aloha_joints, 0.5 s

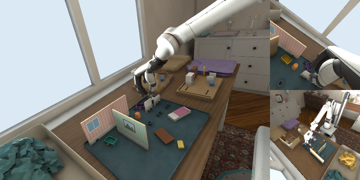R joints -2 7 112 -16 29 5, 653 22 116, 0 -1 -100, 100 -8 0, 18, tips 21 47 176, 33 86 178, 9 86 178, -14 57 94, -30 56 84. Torso joints 357. Base. Camera 267 529 486, 60 -65 -47, -78 -61 -14
[-0.026, 0.115, 1.957, -0.286, 0.502, 0.094, 0.13, 0.021, 0.047, 0.176, 0.033, 0.086, 0.178, 0.009, 0.086, 0.178, -0.014, 0.057, 0.094, -0.030, 0.056, 0.084, 0.357, 0.000, 0.000, 0.000]

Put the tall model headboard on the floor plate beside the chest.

[-0.024, 0.133, 1.979, -0.284, 0.455, 0.116, 0.13, 0.022, 0.047, 0.176, 0.034, 0.087, 0.178, 0.009, 0.086, 0.178, -0.014, 0.057, 0.094, -0.030, 0.056, 0.085, 0.357, 0.000, 0.000, 0.000]
